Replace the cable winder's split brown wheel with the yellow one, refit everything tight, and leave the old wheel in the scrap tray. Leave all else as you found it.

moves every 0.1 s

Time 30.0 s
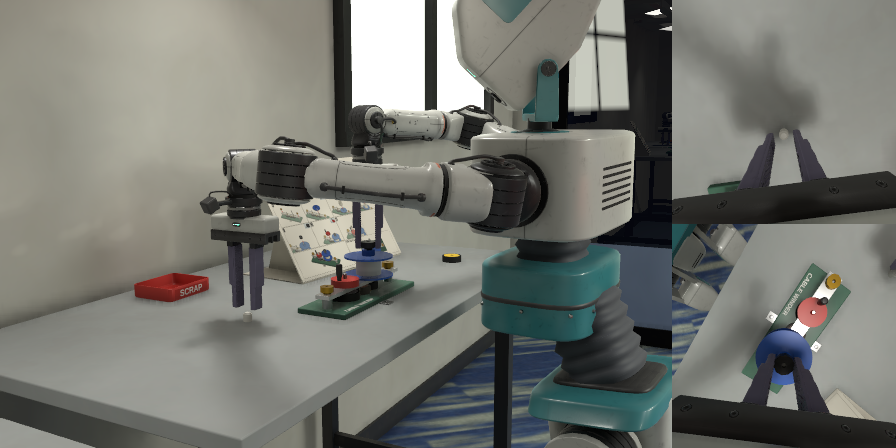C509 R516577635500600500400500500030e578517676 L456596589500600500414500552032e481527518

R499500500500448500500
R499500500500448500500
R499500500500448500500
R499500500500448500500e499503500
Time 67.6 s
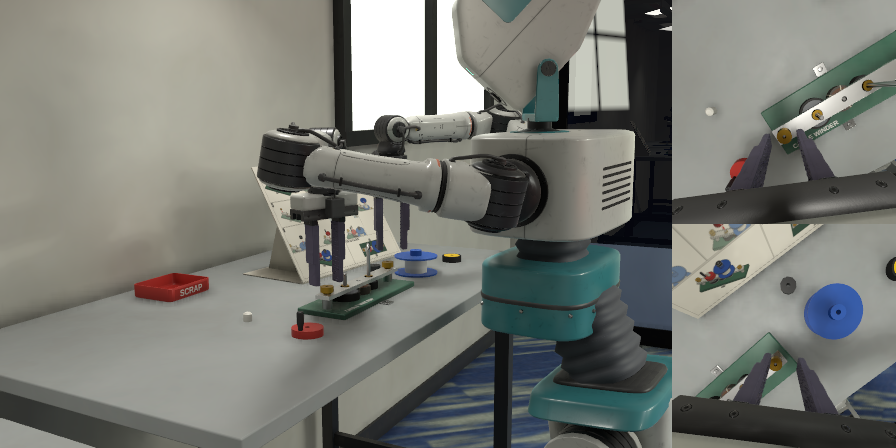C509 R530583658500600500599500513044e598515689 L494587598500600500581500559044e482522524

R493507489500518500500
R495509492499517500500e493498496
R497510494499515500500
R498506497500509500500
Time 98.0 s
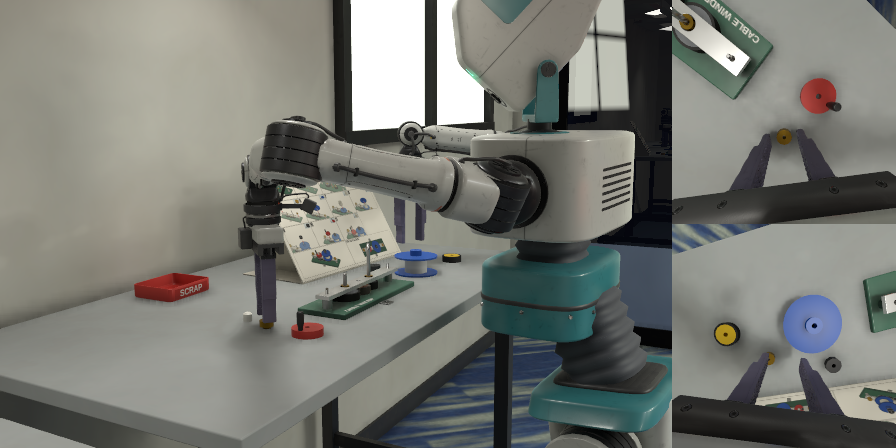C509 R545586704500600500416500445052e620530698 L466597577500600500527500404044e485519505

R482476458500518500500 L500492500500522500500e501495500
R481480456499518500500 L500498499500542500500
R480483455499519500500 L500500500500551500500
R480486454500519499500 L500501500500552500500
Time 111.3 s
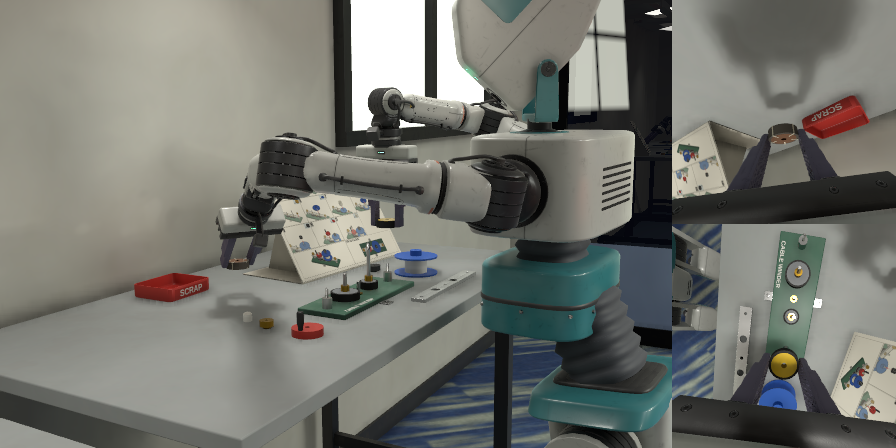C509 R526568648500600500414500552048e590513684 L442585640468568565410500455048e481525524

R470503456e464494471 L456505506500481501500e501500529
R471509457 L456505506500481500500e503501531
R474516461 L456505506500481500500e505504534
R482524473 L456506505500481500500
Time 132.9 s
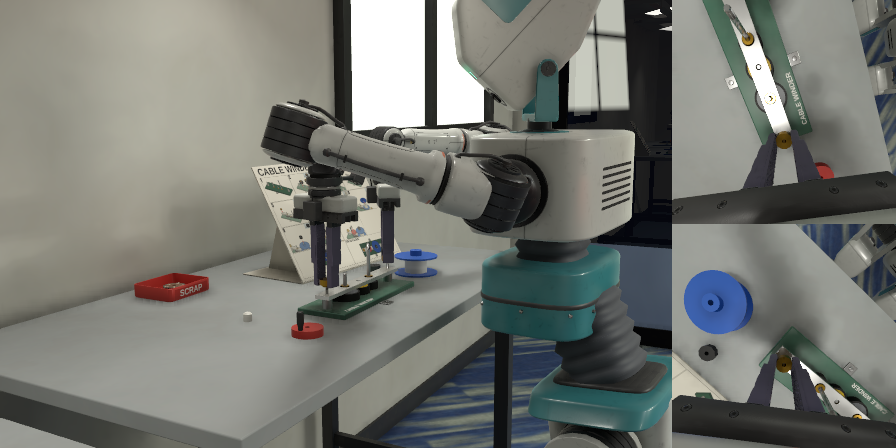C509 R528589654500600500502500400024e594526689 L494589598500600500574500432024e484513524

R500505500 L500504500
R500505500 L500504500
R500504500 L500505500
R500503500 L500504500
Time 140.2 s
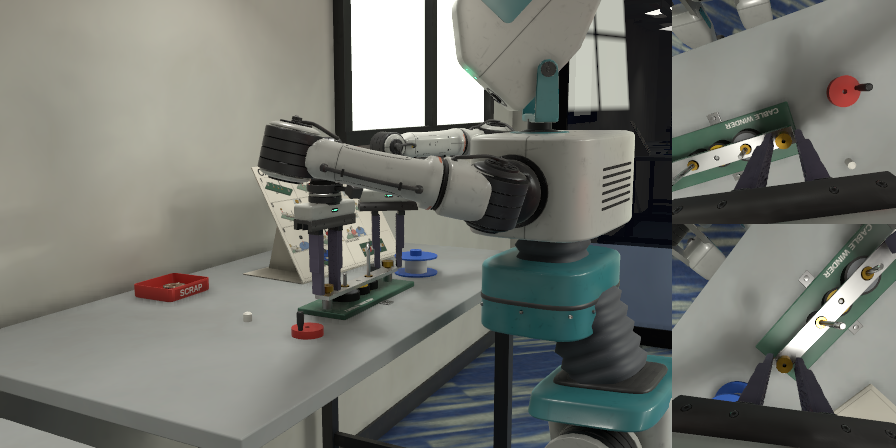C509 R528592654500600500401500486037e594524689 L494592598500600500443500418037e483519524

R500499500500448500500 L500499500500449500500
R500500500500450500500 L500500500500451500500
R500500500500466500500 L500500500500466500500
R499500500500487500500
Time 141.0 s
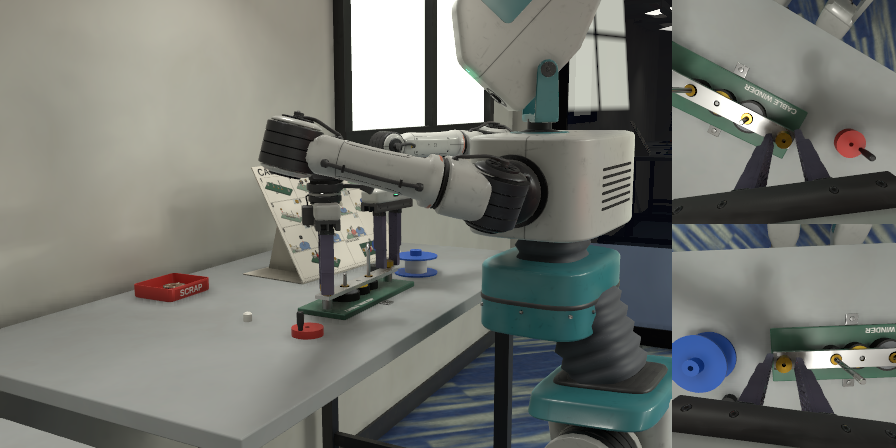C509 R528592654500600500434500425037e594526690 L494592598500600500509500400037e483517524

hold
hold
hold
R500500500500502500500 L500500499500502500500
R500500500500518500500 L500500499500518500500
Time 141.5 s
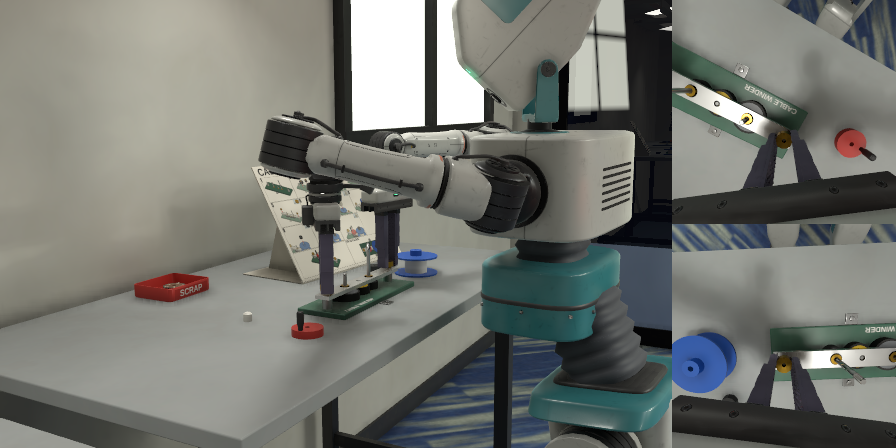C509 R528592654500600500433500426024e594526689 L494592598500600500508500400024e483518524

R500501500500539500500 L500500500500538500500e500500500
R500501500500549500500 L500500500500549500500
R500501500500551500500e502494500 L500500499500552500500
R500501500500552500500 L500500499500552500500
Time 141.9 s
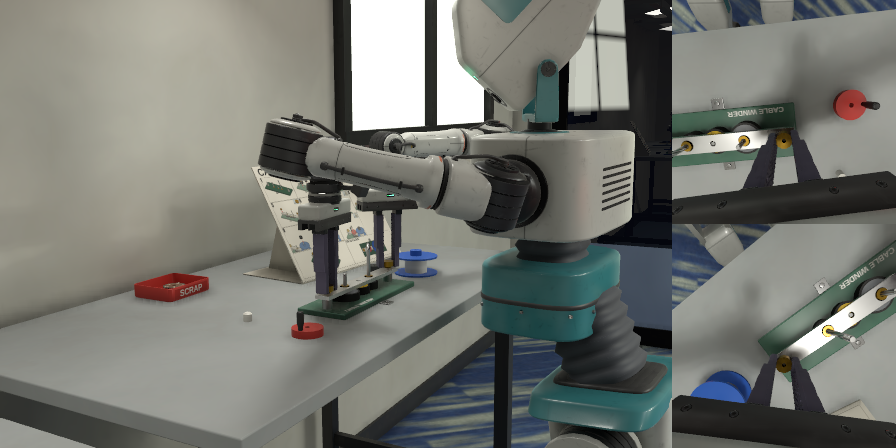C509 R528592654500600500403500475024e594525689 L494592598500600500452500412024e483519524

R500501500500552500500 L500500499500552500500
R501501500500552500500 L500500499500552500500
R501501500500552500500 L500500499500552500500
R501501500500552500500e501493499 L500500499500552500500e499504499
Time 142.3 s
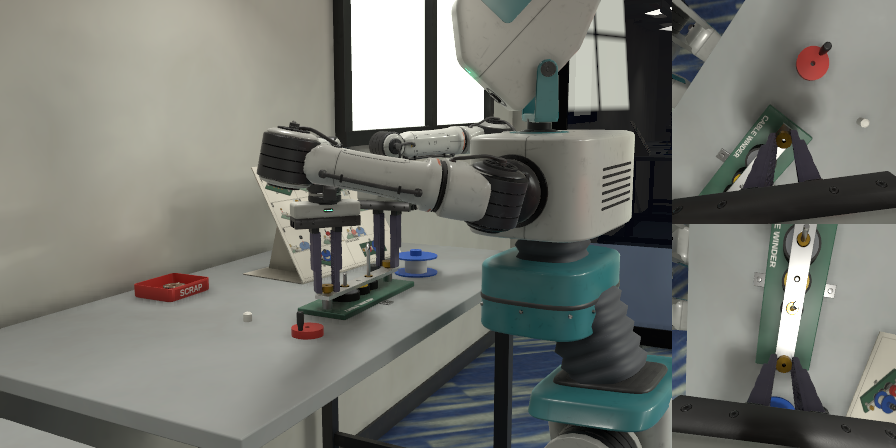C509 R527592654500600500414500551024e594523689 L494592598500600500404500472024e482522524

R501501500500552500500 L500500499500552500500
R501501500500552500500 L499500499500552500500
R501501500500552500500 L499500499500551500500e500501500
R501501500500552500500 L499500499500551500500
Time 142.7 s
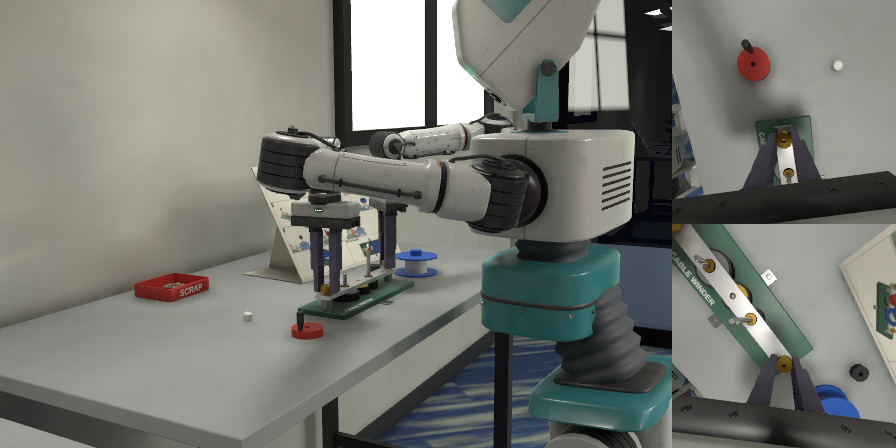C509 R527592654500600500476500597024e594520688 L494592598500600500413500549024e482523524

R501501500500552500500 L499500499500552500500
R501501500500552500500e501491498 L499500499500552500500
R501501500500552500500 L499500499500552500500
R501501500500552500500 L499500499500552500500
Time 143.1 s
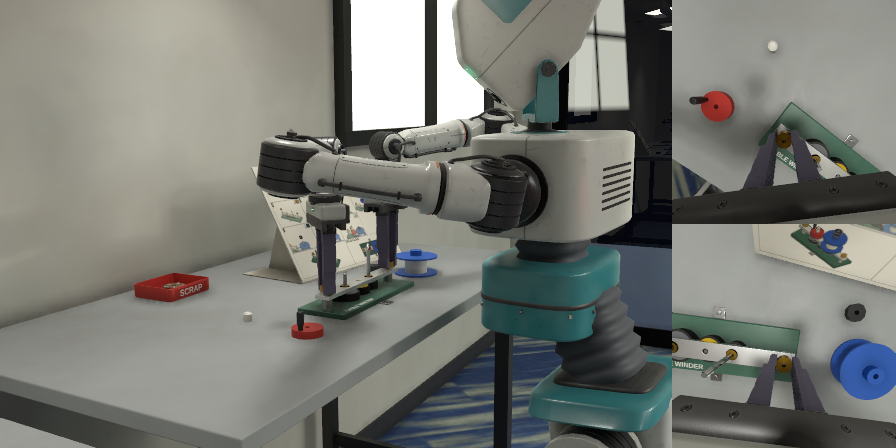C509 R527592654500600500561500579024e594517688 L494592598500600500484500599024e481525524

R501501500500552500500 L499500500500551500500
R501501499500552500500 L499500500500551500500e500501500
R501501499500552500500 L499500500500552500500
R501501499500551500500 L499500500500552500500
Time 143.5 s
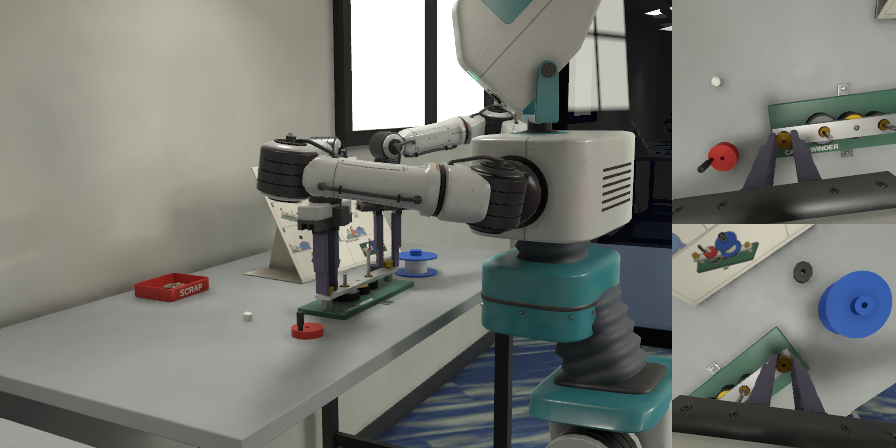C509 R527592654500600500599500512024e594515687 L494592598500600500558500581024e481527524

R501501499500551500500 L499500500500552500500
R500501499500552500500e500490497 L499500500500552500500
R500501499500551500500 L499500500500550500500
R500501499500534500500 L500500500500534500500
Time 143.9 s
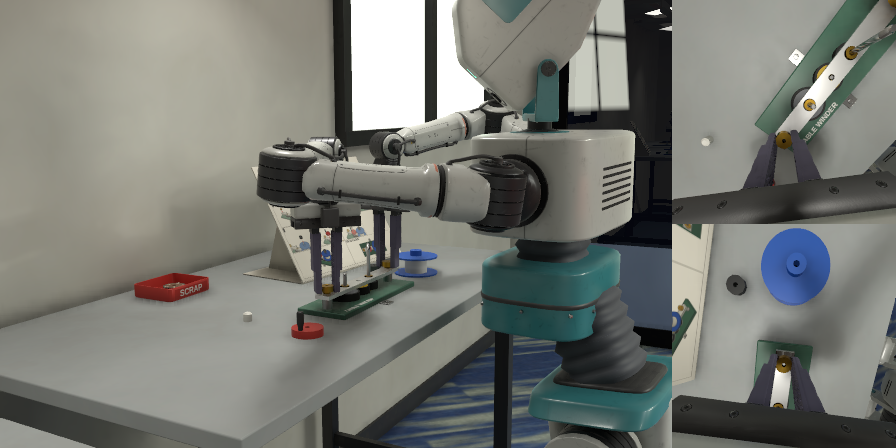C509 R528592654500600500584500446024e594511686 L494592598500600500597500525024e481529524

R500501500500513500500 L500500500500513500500
hold
hold
R500500500500499500513 L500500500500500500513
hold
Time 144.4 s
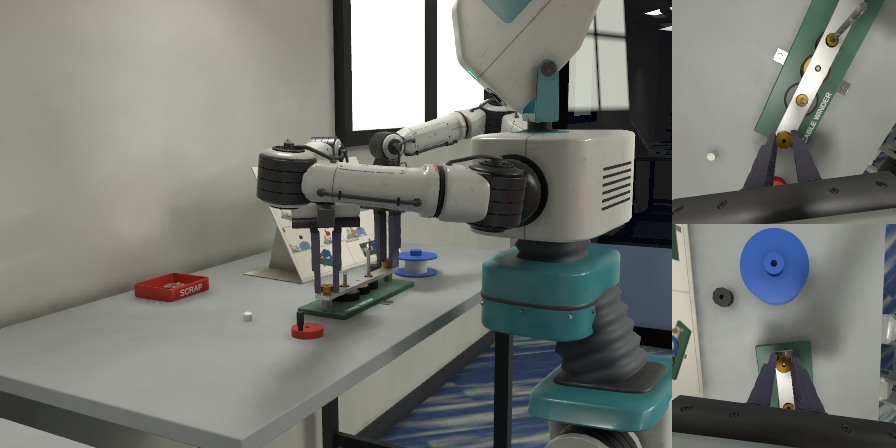C509 R528592654500600500571500430024e594511686 L494592598500600500600500505024e481529525

hold
R500500499500500500500
R500500500
R500500500
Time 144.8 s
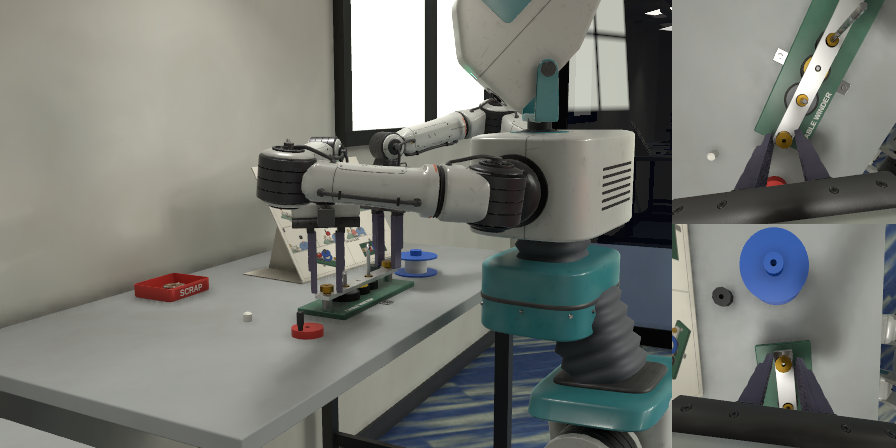C509 R528592654500600500571500430037e594511686 L494592598500600500600500505037e481529524

R500500500500492500500 L500500500500492500500
R500500500500472500500 L500500500500472500500e500497499
R500500500500455500500 L500500500500455500500
R500500500500449500500 L500500500500450500500
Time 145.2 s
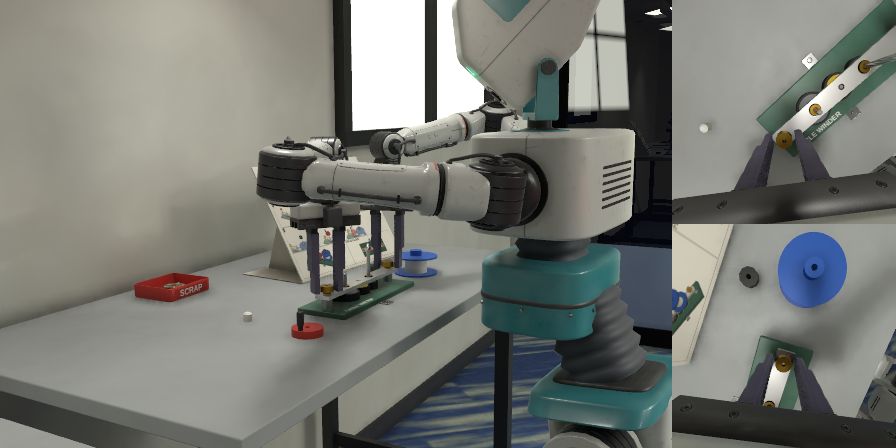C509 R528592654500600500596500471037e594513686 L494592598500600500586500550037e481528524

R500501500500449500500 L500501500500449500500e501494499
R500500500500449500500 L500500500501449500500
R500500500500449500500 L500499500501449500500
R499499500500449500500e500503501 L500500500500448499500
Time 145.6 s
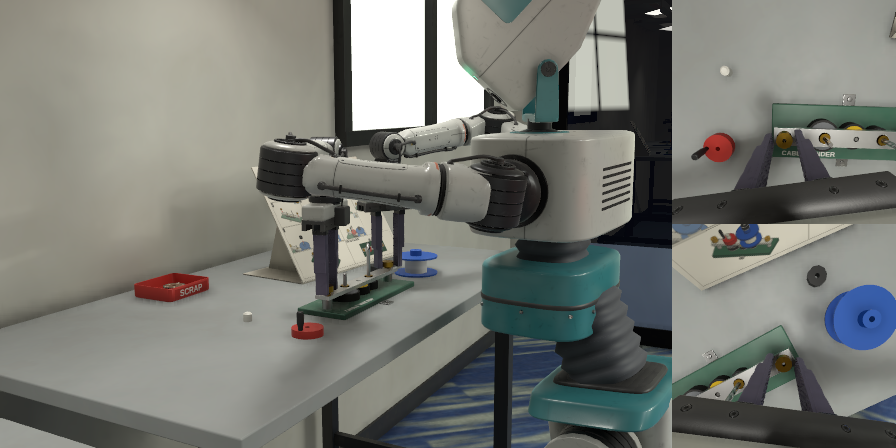C509 R528592654500600500593500538037e594517688 L494592598500600500535500594037e481526524

R500500500500448500500 L500500500500448499500
R500500500500448500500 L500500500500449500500
R500501500500449500500 L500500500500449500500e501494500
R500500500500449500500 L500500500500449500500
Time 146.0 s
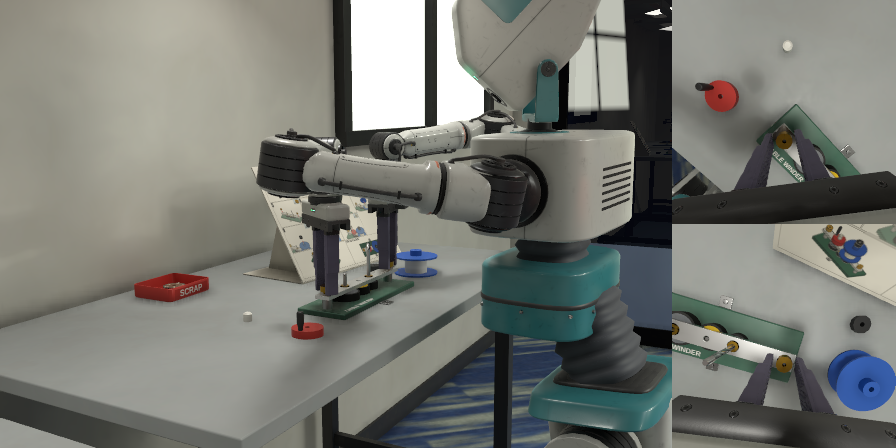C509 R528592654500600500529500596037e594519688 L494592598500600500450500586037e481525524

R500500500500449500500 L500500500500449500500
R500500500500449500500 L500500500500449500500
R500500500500449500500 L500500500500448500500
R500500500500448500500e500503501 L500500500500448500500e501495499
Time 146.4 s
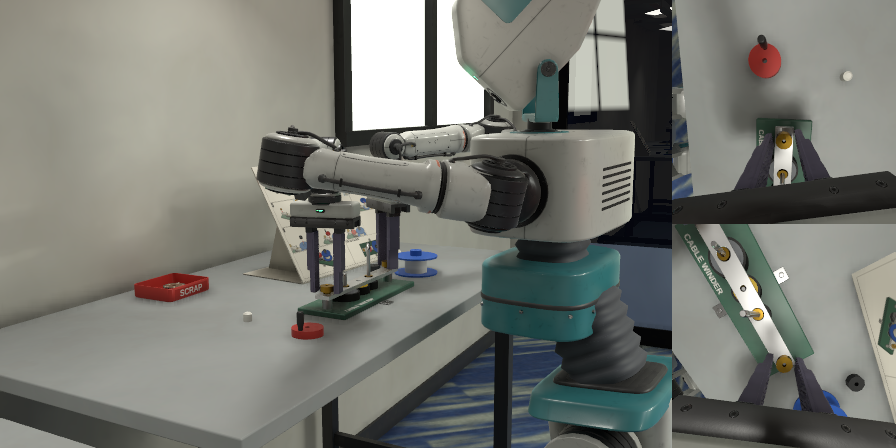C509 R528592654500600500462500593037e594522689 L494592598500600500406500535037e482523524

R500500500500448500500 L500500500500449500500
R500500500500449500500 L500500500500449500500
R500501500500449499500 L500500500500449500500e502492500
R500500500500449500500 L500500500500449500500
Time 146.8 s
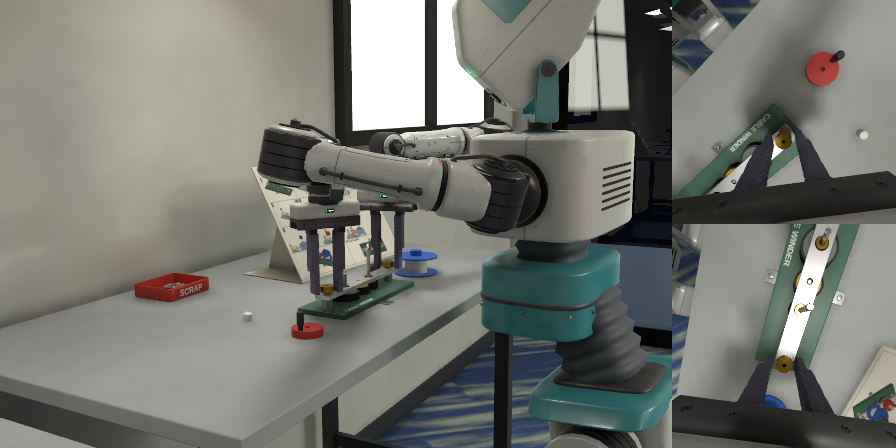C509 R528592654500600500408500539037e594524689 L494592598500600500409500459037e482521524

R500500500500449500500e501502501 L500500500500448500500
R500500500500449500500 L500500500500448500500
R500500500500448500500 L500500500500449500500
R500500500500448500500 L500500500500449500500
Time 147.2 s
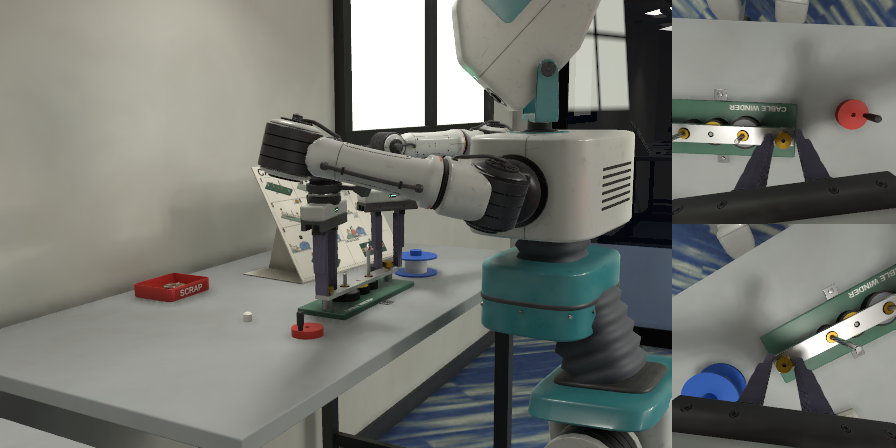C509 R528592654500600500408500462037e594526690 L494592598500600500465500406037e483518524

R500500500500457500500 L500500500500457500500
R500500500500477500500 L500500500500477500500
hold
hold
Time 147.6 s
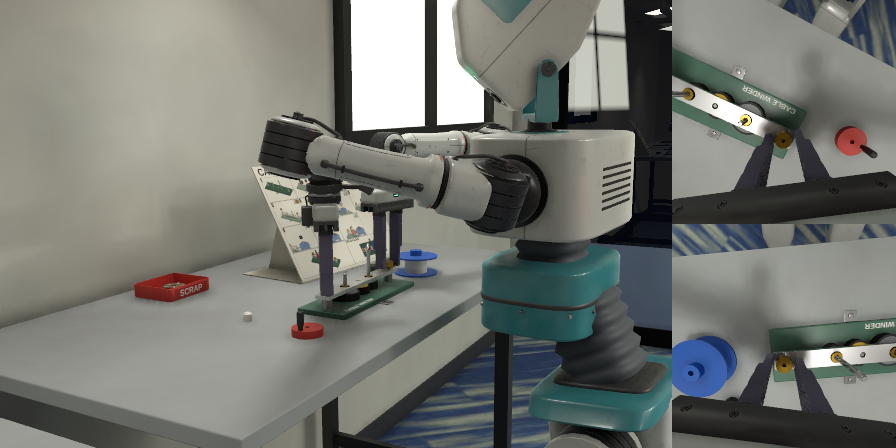C509 R528592654500600500430500429037e594527690 L494592598500600500505500400037e483518524

R500500500500500500463 L500500500500500500463
hold
hold
hold
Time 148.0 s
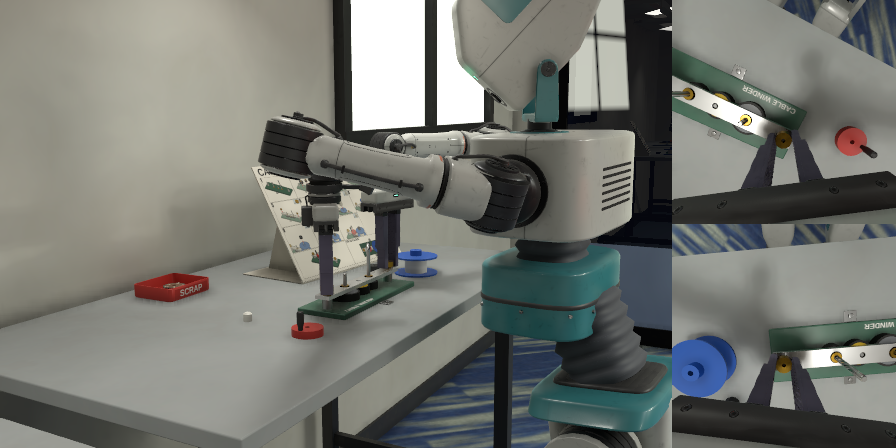C509 R528592654500600500430499429024e594527690 L494592598500600500505500400027e483518524

hold
hold
R500500500501509499500 L500500499499509500500
R500500500500529499500e500494499 L500500499499529500500
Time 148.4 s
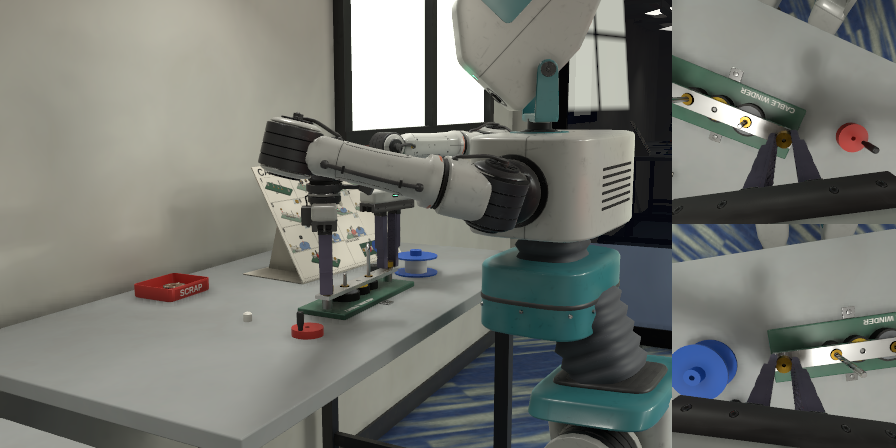C509 R528592654500600500422500437024e594527690 L494592598500600500493500400024e483518524

R500500500500545500500 L500500500500545500500
R500500500500550500500 L500500499500550501500e500501500
R500500500500551500500 L500500499500551501500
R500500500500551500500 L500500499500552500500
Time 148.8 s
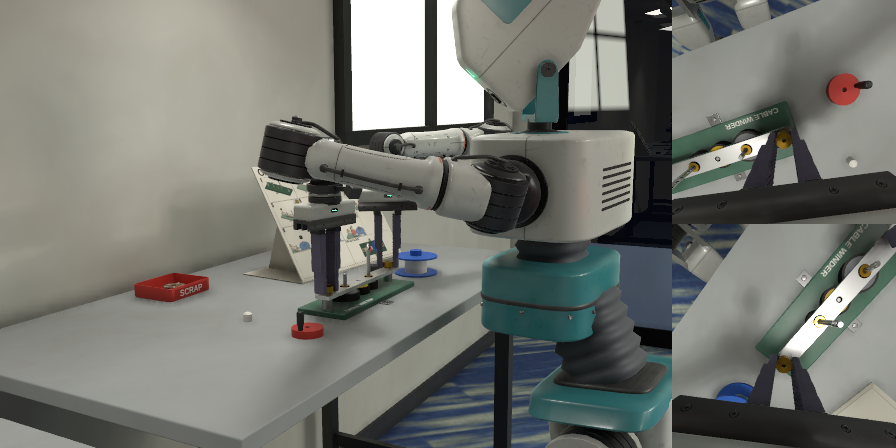C509 R527592654500600500400500508024e594524689 L494592598500600500426500433024e483519524

R500500500500551500500 L500500499500552500500
R501500500500552500500 L500500499500551500500
R501500500500552500500e501493499 L500500499500551500500
R501500500500551500500 L500500499500551500500
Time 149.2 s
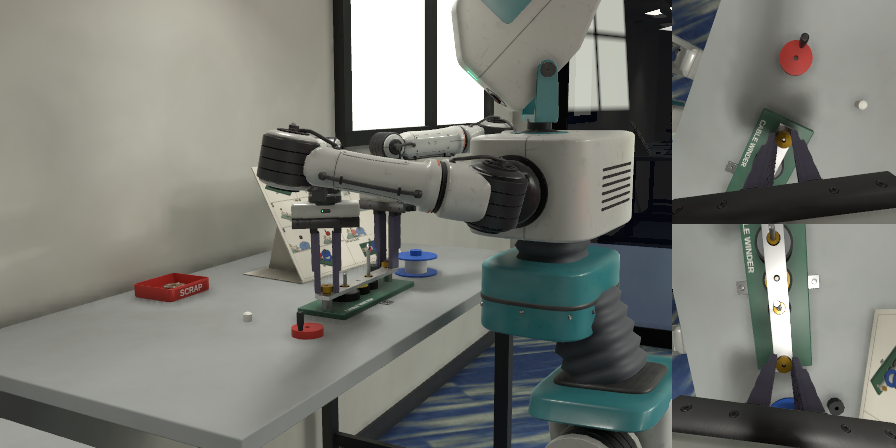C509 R527592654500600500435500576024e594523689 L494592598500600500400500505024e482522524

R501500500500551500500 L500500499500551500500e499503499
R501500500500552500500 L499500499500552500500
R501500500500552500500 L499500499500552500500
R501500500500551500500 L499500499500551500500
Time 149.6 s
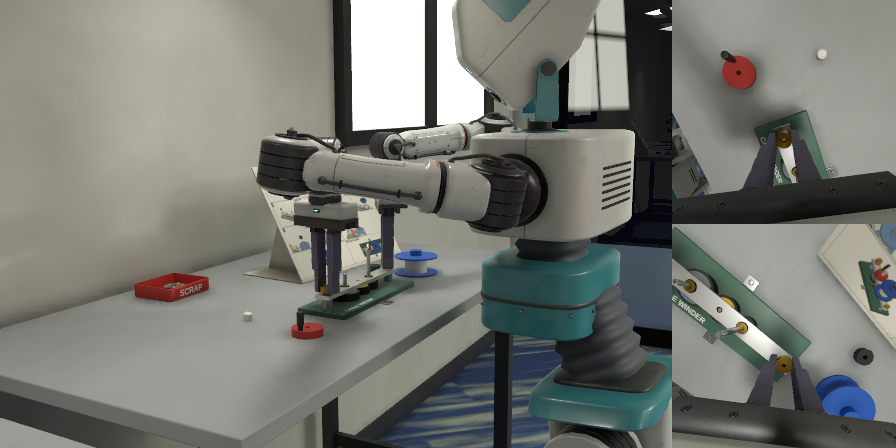C509 R527592654500600500508500600024e594520689 L494592598500600500433500574024e481524524

R501500500500551500500 L499500499500551500500e500501499
R501500500500551500500e501492498 L499500499500551500500
R501500500500552500500 L499500499500551500500
R501500499500552500500 L499500499500552500500
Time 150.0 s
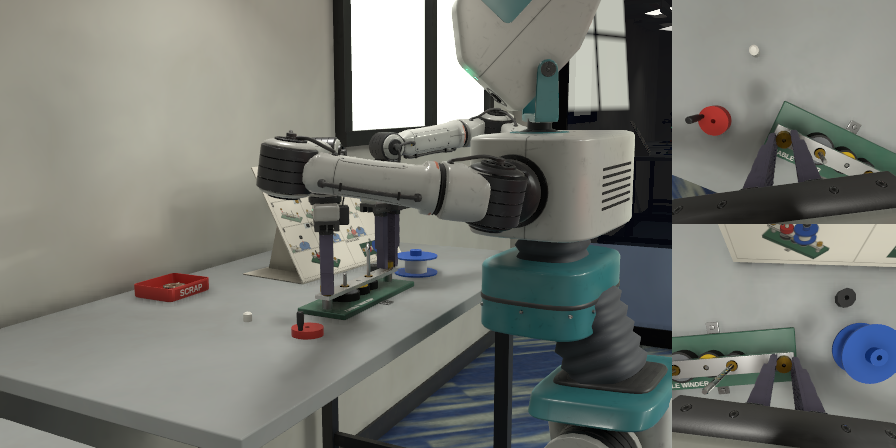C509 R527592654500600500577500564024e594518688 L494592598500600500505500600024e481525524

R501500499500551500500 L499500500500552500500
R501500499500551500500 L499500500500551500500
R501500499500551500500e500491497 L499500500500551500500e500502499
R501500499500551500500 L499500500500551500500
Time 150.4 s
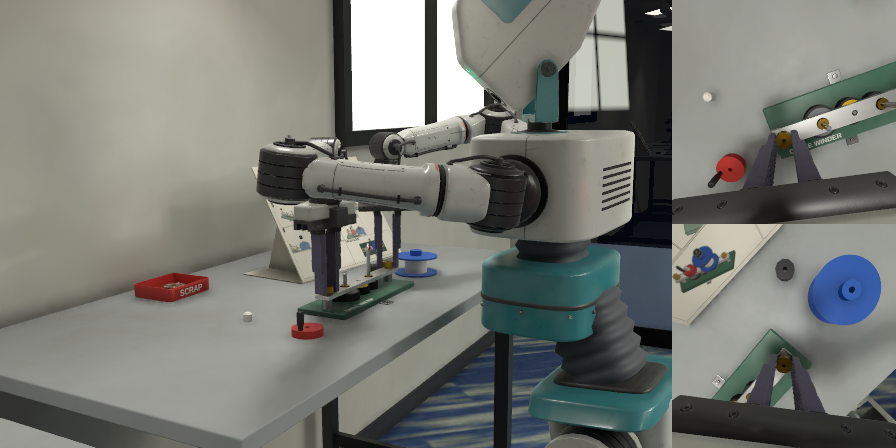C509 R528592654500600500600500492024e594515687 L494592598500600500574500567024e481527524

R500500499500551500500 L499500500500552500500
R500500499500552500500 L499500500500552500500
R500500499500544500500 L499500500500543500500
R500500499500523500500 L500500500500523500500
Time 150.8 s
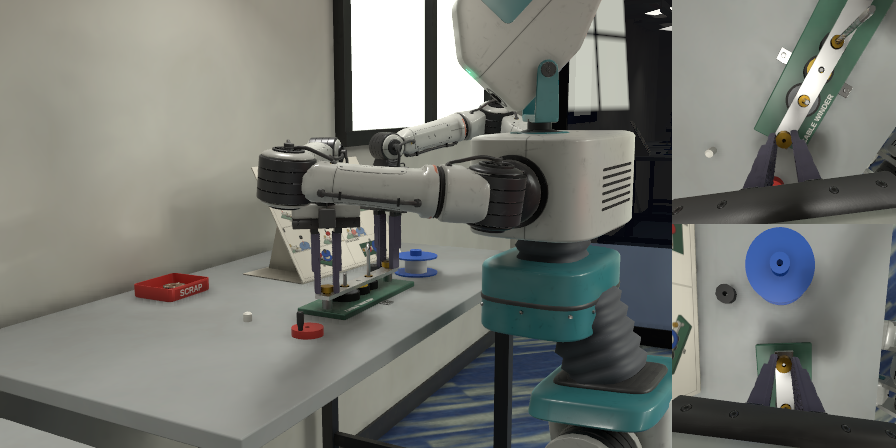C509 R528592654500600500575500434024e594512686 L494592598500600500600500509024e481529524

hold
hold
R500500499500500500513 L500500500500500500513
hold
hold
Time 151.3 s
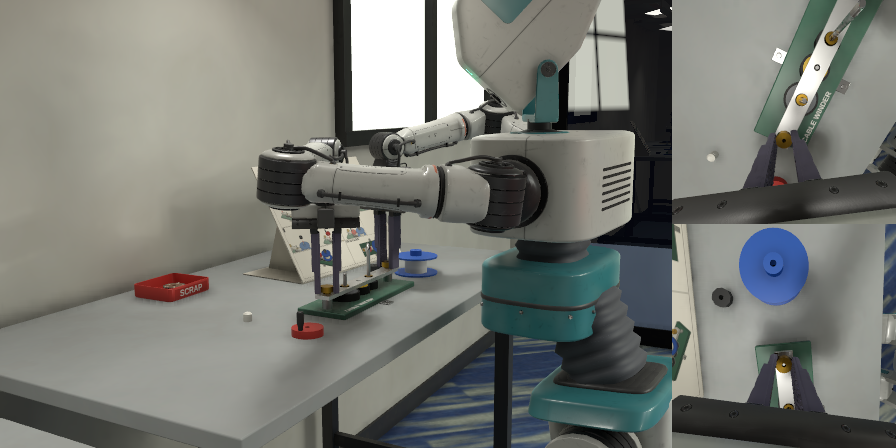C509 R528592654500600500571500429024e594512686 L494592598500600500600500503032e481529524

hold
R500500500
hold
R500500501500498500500 L500500500500499500500
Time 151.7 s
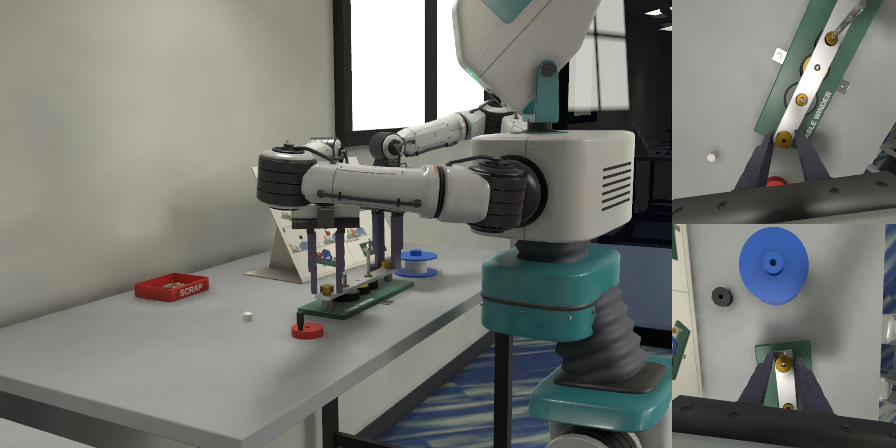C509 R528592654500600500571500430037e594512686 L494592598500600500600500504037e481529524

R500500500500482500500 L500500500500482500500e500496498
R500500500500462500500 L500500500500461500500
R500500500500451500500 L500500500500451500500
R500501500500449500500 L500500501500449500500
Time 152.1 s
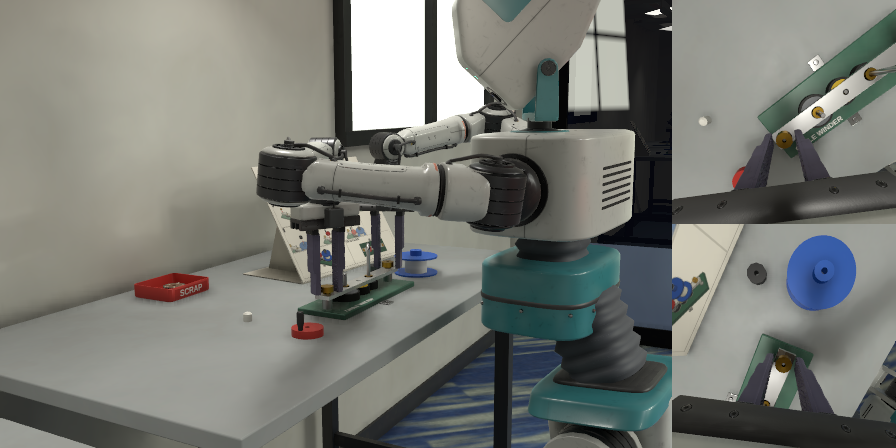C509 R528592654500600500596500471037e594514687 L494592598500600500587500550037e481528524

R500500500500449500500 L500500500501449500500e501495499
R500500500500449500500e501503501 L500500500501449500500
R500499500500449500500 L500500500500449500500
R500500500500448500500 L500500500500449499500
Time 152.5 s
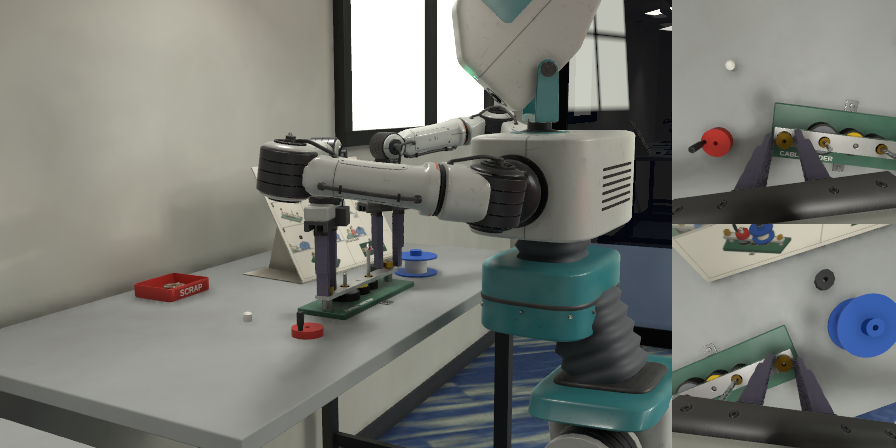C509 R528592654500600500583500555037e594516687 L494592598500600500517500598037e481526524

R500501500500448500500 L500500500500449500500
R500500500500449500500 L500500500500448500500e501493499
R500500500500449500500 L500500500500448500500
R500500500500449500500 L500500500500449500500
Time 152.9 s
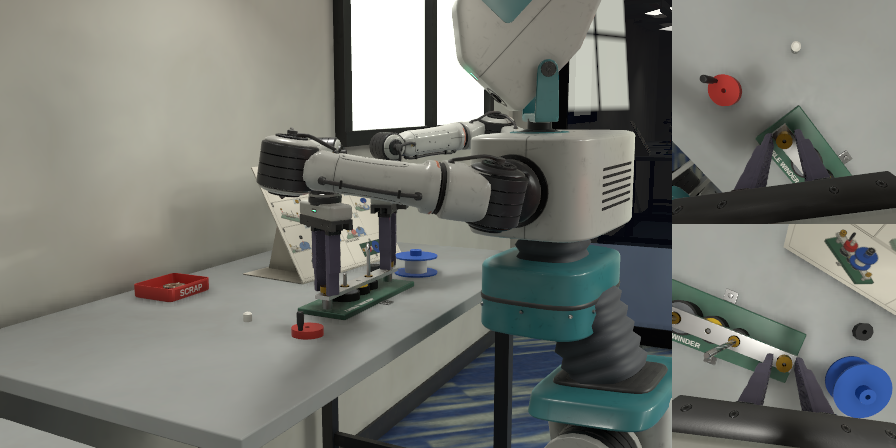C509 R528592654500600500520500598037e594520688 L494592598500600500442500582037e482524524

R500500500500449500500 L500500500500449500500
R500500500500449500500 L500500500500449500500
R500500500500448500500e501502501 L500500500500449500500
R500500500500448500500 L500500500500449500500e501494499
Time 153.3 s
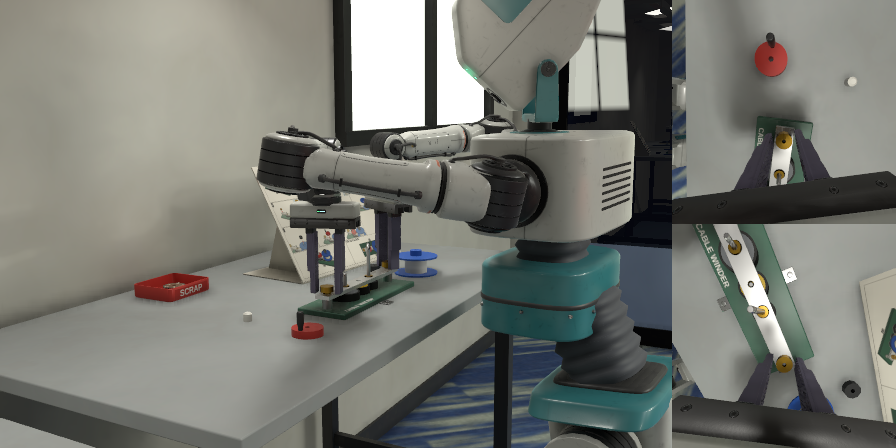C509 R528592654500600500453500588037e594522689 L494592598500600500404500527037e482523524

R500500500500449500500 L500500500500448500500
R500500500500449500500 L500500500500448500500
R500500500500449499500 L500500500500449500500
R500500500500449499500 L500500500500449500500e502492501
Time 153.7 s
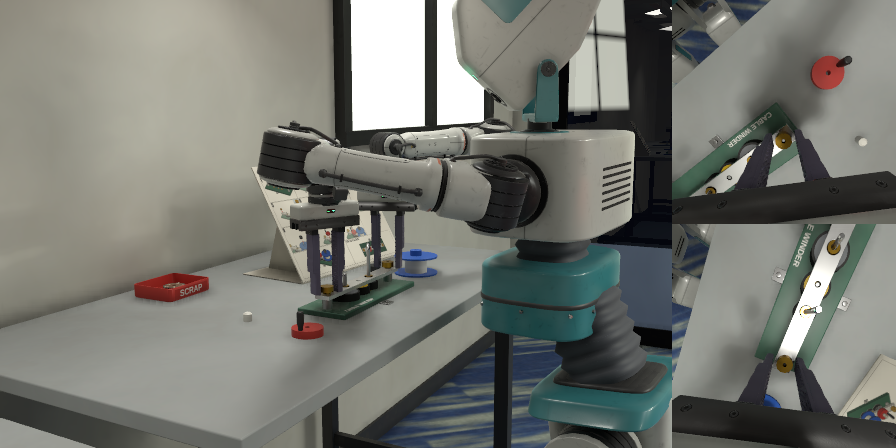C509 R528592654500600500402500520037e594524689 L494592598500600500418500442037e482521524

R500500500500449500500 L500500500500449501500
R500500500500448500500 L500499500500449501500
R500500500500448500500e500500500 L500500500500449500500
R499500500500450500500 L500500500500450500500
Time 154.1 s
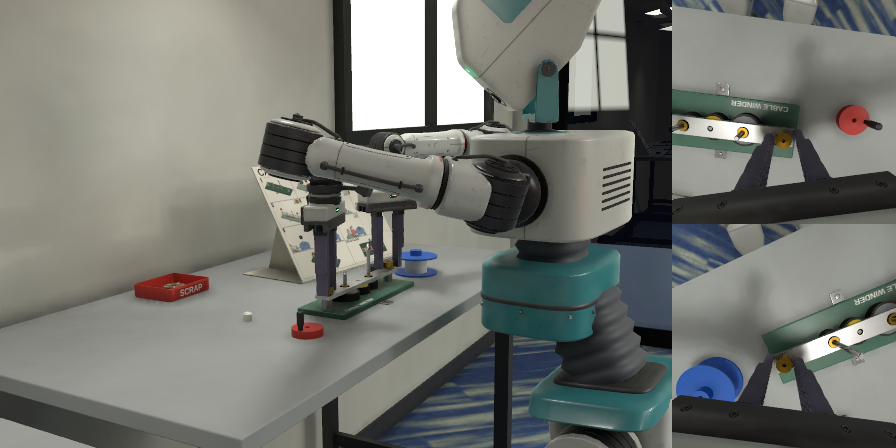C509 R528592654500600500417500445037e594526689 L494592598500600500483500402037e483518524

R500500500500467500500 L500500500500466500500
R500500500500487500500 L500500500500487500500
R500500500
R500500500500500500463 L500500500500500500463
hold
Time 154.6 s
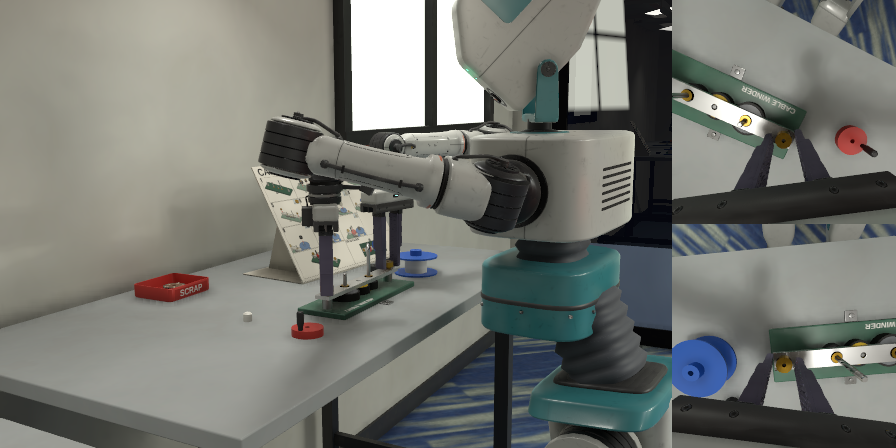C509 R528592654500600500430500429037e594526690 L494592598500600500504500400037e483518524

hold
hold
hold
hold
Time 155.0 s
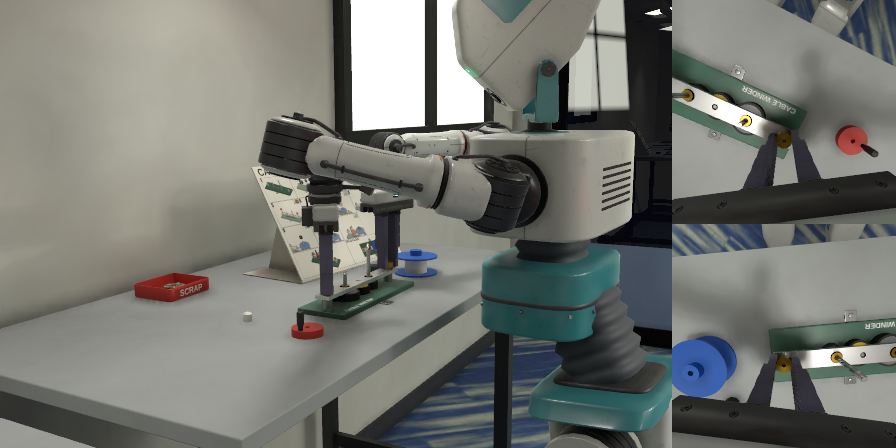C509 R528592654500600500430500429024e594526690 L494592598500600500504500400024e483518524

R500500500500502500500 L500500499500501500500
R500500500500518500500 L500500499500517500500
R500500500500538500500 L500500500500538500500
R500500500500548500500 L500500500500549500500
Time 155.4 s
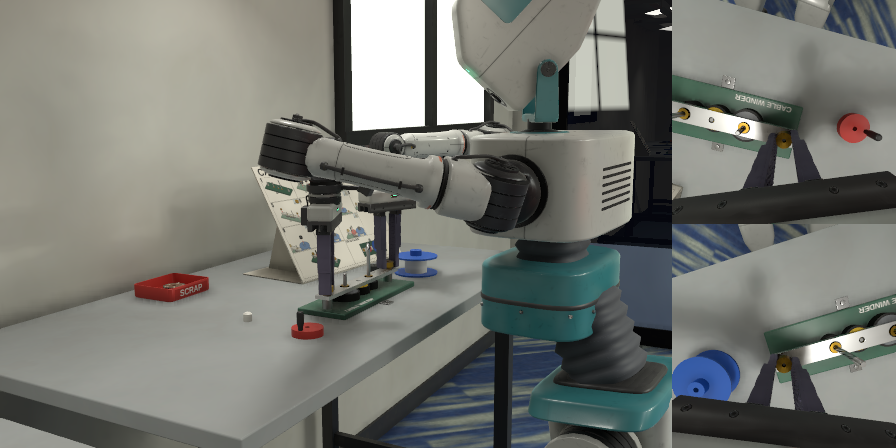C509 R528592654500600500417500444024e594526689 L494592598500600500485500401024e483519524

R500500500500550500500 L500500499500551500500e499503498
R500500500500550500500 L500500499500551500500
R500500500500551500500 L500500499500550500500
R501500500500551500500e501494499 L500500499500550500500
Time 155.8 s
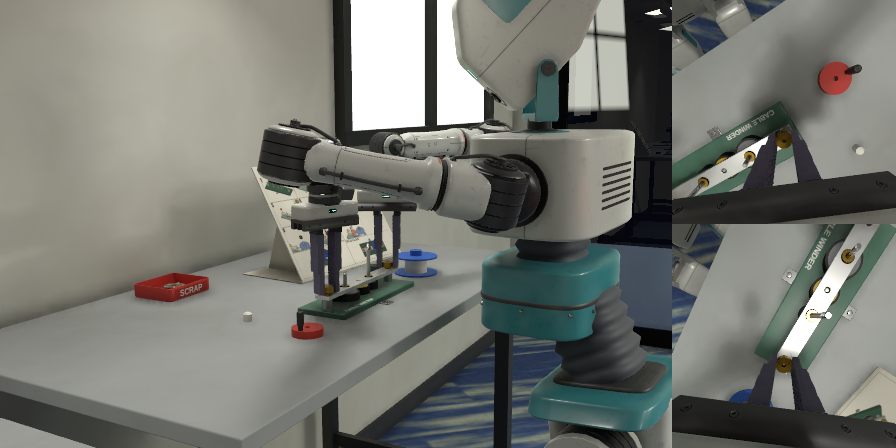C509 R527592654500600500403500526024e594524689 L494592598500600500415500448024e482521524

R501500500500551500500 L500500499500551500500
R501500500500551500500 L500500499500551500500e500501500
R501500500500550500500 L500500499500551500500
R501500500500550500500 L499500499500551500500
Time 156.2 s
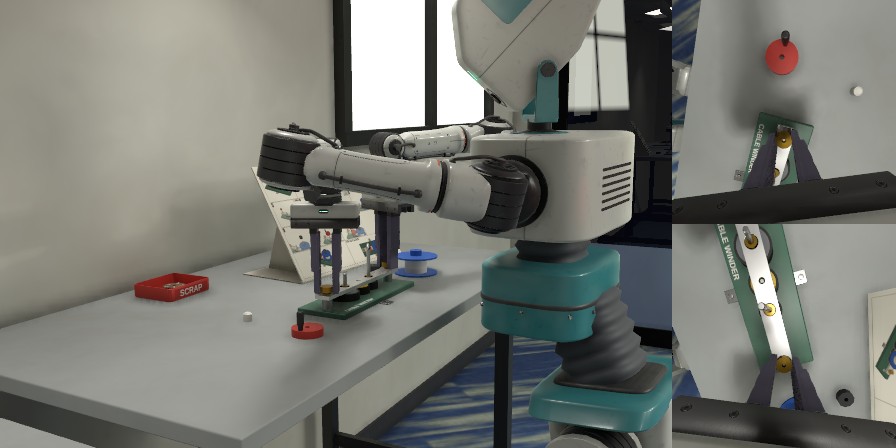C509 R527592654500600500449500586024e594522689 L494592598500600500403500523024e482523524

R501500500500551500500 L499500499500550500500
R501500500500551500500e501493499 L499500499500550500500
R501500500500551500500 L499500499500551500500
R501500500500551500500 L499500499500551500500
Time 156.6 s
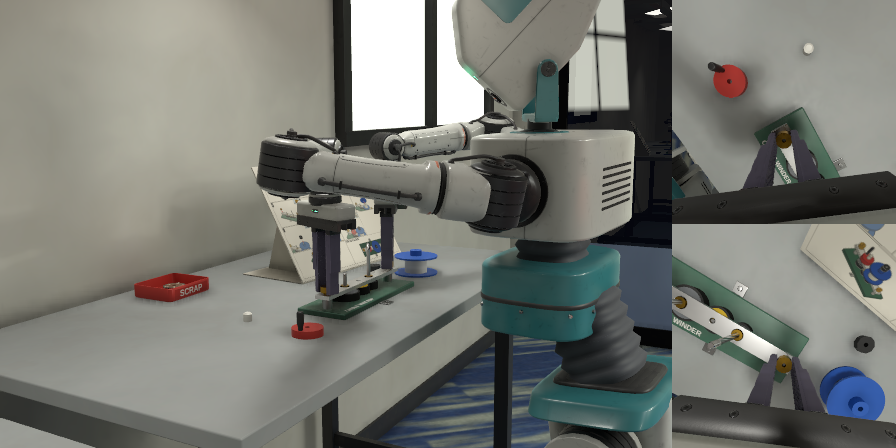C509 R527592654500600500524500597024e594520688 L494592598500600500446500584024e481525524

R501500500500550500500 L499500499500550500500e500501500
R501500500500550500500 L499500499500550500500
R501500499500551500500e501492498 L499500499500551500500
R501500499500551500500 L499500499500551500500
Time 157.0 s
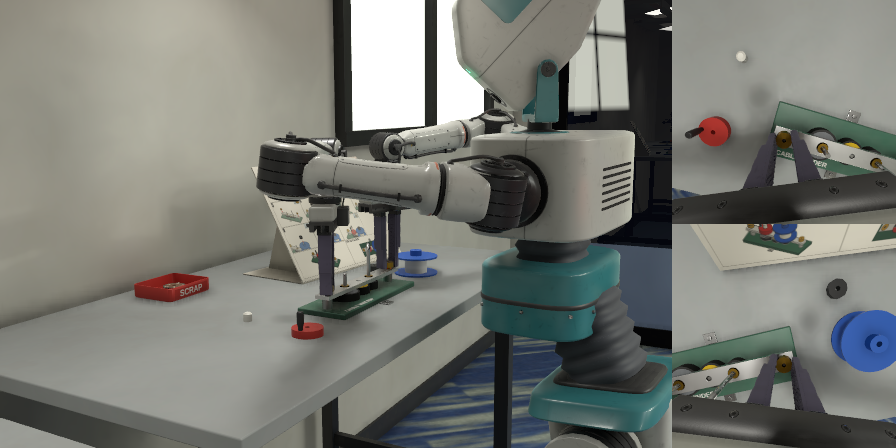C509 R527592654500600500585500552024e594517688 L494592598500600500521500598024e481526524

R501500499500551500500 L499500500500550500500
R501500499500550500500 L499500500500550500500
R501500499500550500500 L499500500500551500500e500500501
R500500499500551500500 L499500500500551500500
